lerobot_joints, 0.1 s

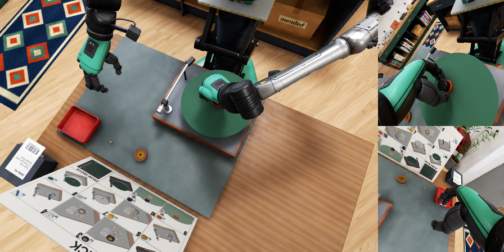R joints 111 55 -92 109 -114 83 -111, 556 -210 1036, 0 -1 -100, 97 -25 0, 49, tips 15 15 124, 24 79 125, 6 79 125, -10 40 66, -21 39 60. L joints 125 35 -124 87 -28 73 86, 469 97 979, 1 0 -100, 57 82 1, 40, tips 15 -19 125, 24 -74 126, 7 -75 125, -10 -40 66, -21 -39 60. Torso joints 231. Base. Camera 745 163 1588, -25 -18 -95, -40 92 -6
{"right_j1.pos": 111.5, "right_j2.pos": 55.2, "right_j3.pos": -92.1, "right_j4.pos": 108.9, "right_j5.pos": -114.4, "right_j6.pos": 82.5, "right_j7.pos": -111.1, "right_grip.pos": 51, "right_thumb_x.pos": 15.2, "right_thumb_y.pos": 14.5, "right_thumb_z.pos": 124.3, "right_index_x.pos": 23.8, "right_index_y.pos": 79.0, "right_index_z.pos": 125.3, "right_middle_x.pos": 6.4, "right_middle_y.pos": 78.7, "right_middle_z.pos": 125.1, "right_ring_x.pos": -9.9, "right_ring_y.pos": 39.8, "right_ring_z.pos": 66.1, "right_little_x.pos": -21.0, "right_little_y.pos": 38.8, "right_little_z.pos": 59.7, "left_j1.pos": 125.1, "left_j2.pos": 34.6, "left_j3.pos": -124.1, "left_j4.pos": 86.6, "left_j5.pos": -28.1, "left_j6.pos": 73.4, "left_j7.pos": 86.1, "left_grip.pos": 42, "left_thumb_x.pos": 14.8, "left_thumb_y.pos": -19.2, "left_thumb_z.pos": 124.5, "left_index_x.pos": 23.6, "left_index_y.pos": -74.3, "left_index_z.pos": 125.6, "left_middle_x.pos": 6.6, "left_middle_y.pos": -74.7, "left_middle_z.pos": 125.3, "left_ring_x.pos": -9.9, "left_ring_y.pos": -40.2, "left_ring_z.pos": 66.0, "left_little_x.pos": -21.3, "left_little_y.pos": -39.1, "left_little_z.pos": 59.7, "t1.pos": 231.0, "forward.pos": 0.0, "left.pos": 0.0, "turn_left.pos": 0.0}

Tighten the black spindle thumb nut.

{"right_j1.pos": 111.4, "right_j2.pos": 55.1, "right_j3.pos": -92.1, "right_j4.pos": 108.9, "right_j5.pos": -114.5, "right_j6.pos": 82.5, "right_j7.pos": -111.1, "right_grip.pos": 52, "right_thumb_x.pos": 15.1, "right_thumb_y.pos": 14.8, "right_thumb_z.pos": 124.4, "right_index_x.pos": 24.0, "right_index_y.pos": 79.4, "right_index_z.pos": 125.3, "right_middle_x.pos": 6.4, "right_middle_y.pos": 78.4, "right_middle_z.pos": 125.1, "right_ring_x.pos": -9.9, "right_ring_y.pos": 39.7, "right_ring_z.pos": 66.1, "right_little_x.pos": -21.5, "right_little_y.pos": 39.2, "right_little_z.pos": 59.3, "left_j1.pos": 130.3, "left_j2.pos": 43.3, "left_j3.pos": -127.2, "left_j4.pos": 99.1, "left_j5.pos": -33.3, "left_j6.pos": 54.7, "left_j7.pos": 110.8, "left_grip.pos": 42, "left_thumb_x.pos": 14.9, "left_thumb_y.pos": -18.7, "left_thumb_z.pos": 124.8, "left_index_x.pos": 24.1, "left_index_y.pos": -74.0, "left_index_z.pos": 125.0, "left_middle_x.pos": 6.6, "left_middle_y.pos": -74.6, "left_middle_z.pos": 125.3, "left_ring_x.pos": -10.0, "left_ring_y.pos": -40.3, "left_ring_z.pos": 65.6, "left_little_x.pos": -21.7, "left_little_y.pos": -39.7, "left_little_z.pos": 59.1, "t1.pos": 231.3, "forward.pos": 0.0, "left.pos": -0.1, "turn_left.pos": 0.0}
